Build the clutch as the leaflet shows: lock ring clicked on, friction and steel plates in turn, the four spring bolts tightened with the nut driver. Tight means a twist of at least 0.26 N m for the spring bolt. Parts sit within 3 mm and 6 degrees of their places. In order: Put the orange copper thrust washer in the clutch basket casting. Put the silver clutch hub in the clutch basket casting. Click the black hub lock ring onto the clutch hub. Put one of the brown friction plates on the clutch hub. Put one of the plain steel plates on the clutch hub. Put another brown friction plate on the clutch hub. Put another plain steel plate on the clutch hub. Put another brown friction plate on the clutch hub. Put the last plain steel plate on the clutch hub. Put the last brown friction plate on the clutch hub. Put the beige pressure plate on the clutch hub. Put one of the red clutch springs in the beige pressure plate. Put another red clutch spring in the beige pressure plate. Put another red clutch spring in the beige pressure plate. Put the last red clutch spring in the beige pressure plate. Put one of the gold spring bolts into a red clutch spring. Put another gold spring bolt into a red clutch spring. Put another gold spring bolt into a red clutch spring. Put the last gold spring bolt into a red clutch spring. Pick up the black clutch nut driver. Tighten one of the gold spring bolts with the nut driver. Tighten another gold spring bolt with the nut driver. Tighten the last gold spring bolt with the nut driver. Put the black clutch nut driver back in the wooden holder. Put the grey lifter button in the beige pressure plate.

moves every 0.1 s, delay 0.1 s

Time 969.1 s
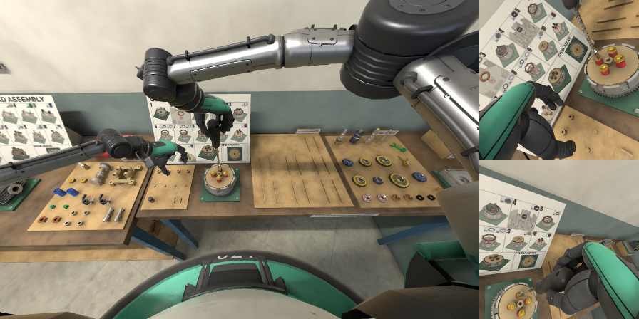C551 R478578343500600500561500579030t515524624i521570625m504569626r488564622l472566609e546515309 L439618341500600499445500417060t515491624i523416626m506416625r490459566l479461559e377545256 E497551

Rt500497500i500502500r500503500l500503500
Rt500498500m500501500r500507500l500507500
Ri500499500
R500500500500496500500t500498500i500501500m500502500r500507500l500507500
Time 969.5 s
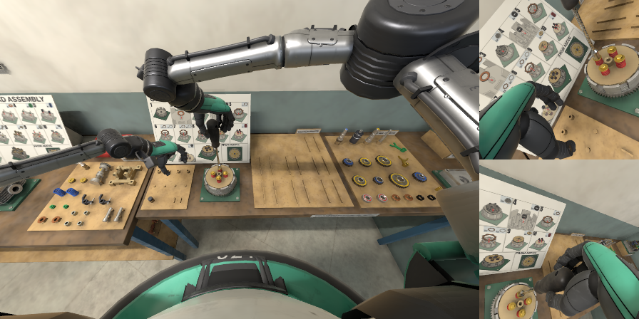C551 R478578343500600500561500579036t515521624i521573626m504572626r488568622l472570609e546515309 L439618341500600499445500417060t515491624i523416626m506416625r490459566l479461559e377545256 E497551

R500500500500477500500t500495500i500505500m500505500r500507500l500507500e518492500
R500500501499457500500
R501499500499446501500
R502500499499444501500e550500496
